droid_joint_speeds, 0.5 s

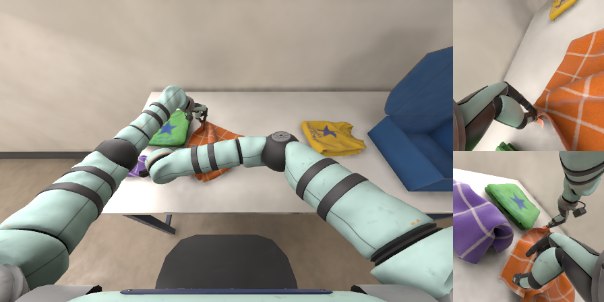R joints 82 -2 -83 78 69 -109 138, 428 167 52, 3 0 -100, 100 -5 3, 25, tips 13 14 104, 13 65 106, 5 37 62. L joints 66 22 -32 43 81 -66 -12, 675 115 46, 0 0 -100, -70 71 0, 0, tips 11 -33 104, 14 -44 104, 5 -38 53. Torso joints 249. Base. Head 0 48. Camera 134 1 564, 57 0 -82, 0 -100 0

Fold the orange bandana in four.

[-0.01, -0.03, -0.20, -0.19, -0.14, 0.41, -0.18, 0.69, 0.000, 0.000, 0.000, 0.000, 0.000, 0.000, 0.000, 0.000, 0.000, 0.00, 0.00, 0.00, 0.00, 0.00, 0.00, 0.00, 1.00, 0.000, 0.000, 0.000, 0.000, 0.000, 0.000, 0.000, 0.000, 0.000, 0.001, 0.000, 0.000, 0.000, 0.00, 0.00]
